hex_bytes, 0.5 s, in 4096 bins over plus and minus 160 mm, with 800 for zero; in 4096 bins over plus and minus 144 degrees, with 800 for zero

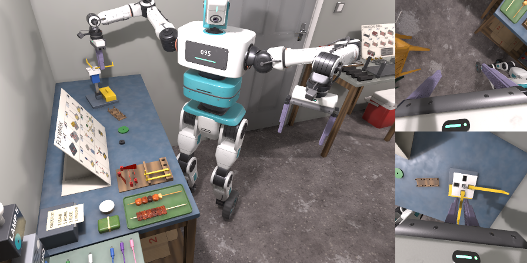R -530 654 1453, 0 100 0, -57 0 82, 17. L 385 546 723, 0 100 0, -89 0 45, 128. Base. Camera 871, 3 60 80, 100 -5 0

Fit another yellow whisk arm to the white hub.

80278D645800800800DE4800800800800800800000800800800
